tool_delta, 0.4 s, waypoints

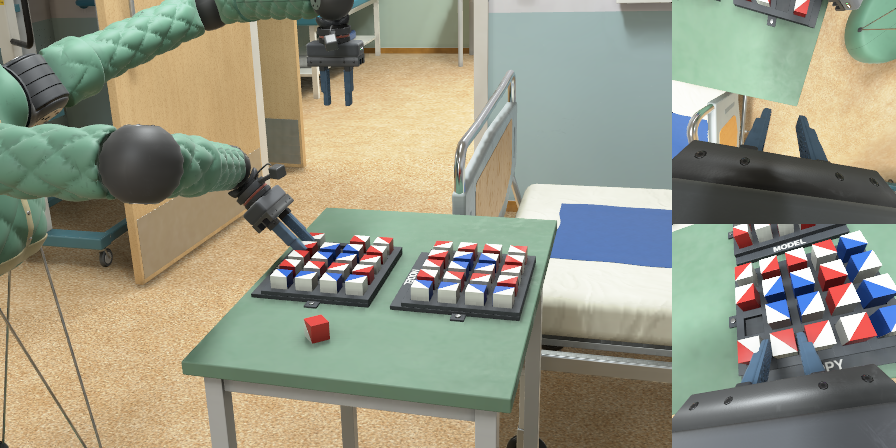R -98 654 1663, 67 71 -22, -31 0 -95, 36. L -18 423 1892, 0 100 0, -95 0 31, 36. Camera 695, -2 35 94, 100 5 0

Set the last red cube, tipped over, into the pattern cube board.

R525513481504501497510 L500500500
